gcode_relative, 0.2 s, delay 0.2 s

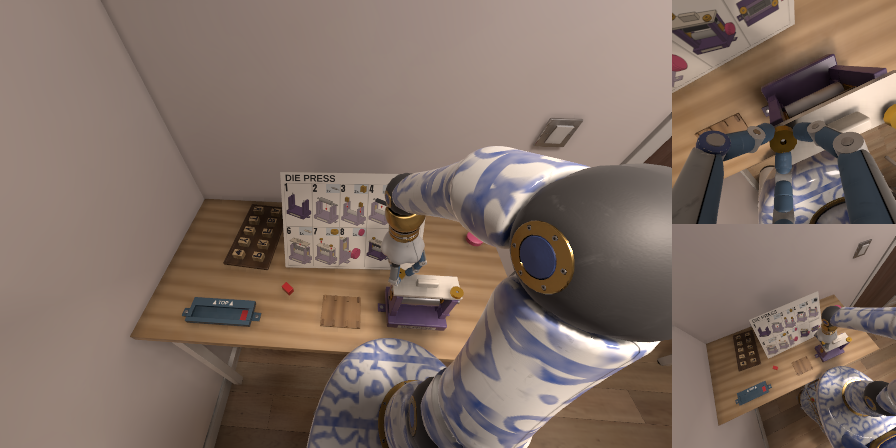R 360 23 170, -4 -13 -99, -81 -58 11, 22, tips 0 -19 146, 16 10 147, -17 9 146. Base. Camera 17 156 744, 65 4 -76, 7 -100 0

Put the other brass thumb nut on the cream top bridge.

G91 G1 X0.0 Y0.0 Z0.0 A0.0 B0.0 C0.0 S24.8
M100 (thumb) 0.0 -12.1 4.9
M100 (index) 12.5 8.7 6.4
M100 (middle) -10.8 10.6 5.9
